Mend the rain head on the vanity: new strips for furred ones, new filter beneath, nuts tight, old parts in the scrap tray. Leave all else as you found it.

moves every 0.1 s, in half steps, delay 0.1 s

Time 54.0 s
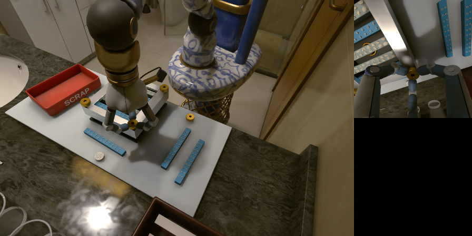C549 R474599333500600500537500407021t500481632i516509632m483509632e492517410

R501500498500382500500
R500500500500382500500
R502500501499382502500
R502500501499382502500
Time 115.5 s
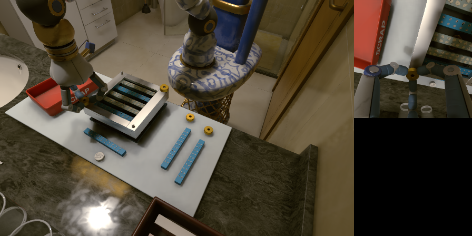C549 R440599351500600500580500440021t500481632i516508632m484509632e477521422

R500500500500384500500
R500500500499384502500
R500500500501386502500
R500498500502386501500
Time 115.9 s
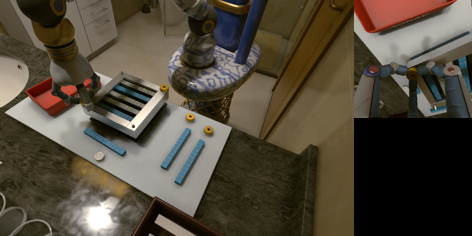C549 R440599351500600499598500520021t500481632i516508632m484509632e472523425

R500496500500392500500
R500492500500432500500t500503498m503498498e484512510
R500492500500476500500
hold
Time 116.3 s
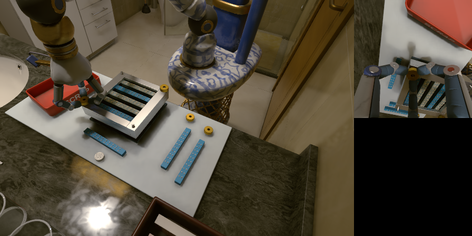C549 R440598351500600500561500579021t500481632i516508632m484509632e468526427

R502498501500500500500i496497498
Rm503498498
hold
R502496501500504500500
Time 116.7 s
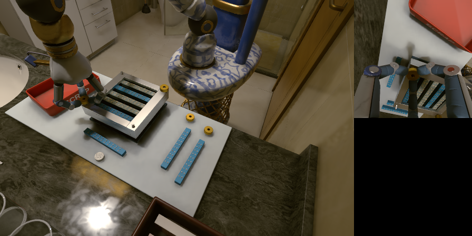C549 R440598351500600500560500580021t500481631i516508632m484509632e468526427

R511480497500514500500
R528468496500532500500
R565478492500558500500
R598496488500580500500
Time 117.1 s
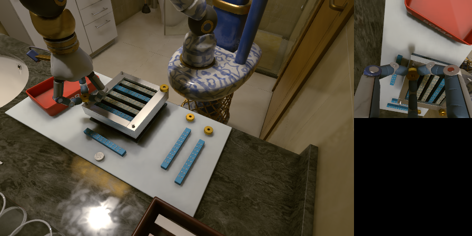C549 R443594350500600500569500573021t500481631i516508632m484509632e471524427

R618504483501592498500
R622508483499598498500
R624508483499600498500
R624508485501600498500
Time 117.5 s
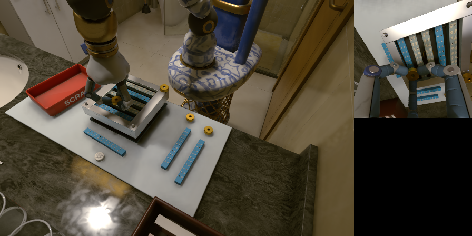C549 R469595347499600500600501508021t500481631i516508632m484509632e488513424

R624510485501600498500
R620516484499598498500
R598536488499588498500
R569560492499574498500
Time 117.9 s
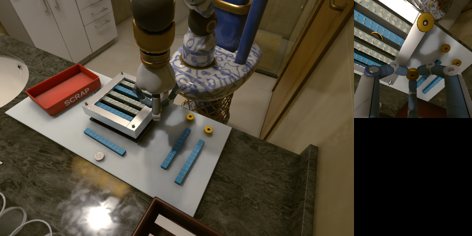C549 R494598343499600500580501440021t500481631i516508632m484509632e500509420

R535572494499544498500
R511570497
R500556500e479518479
R500538500500500500500
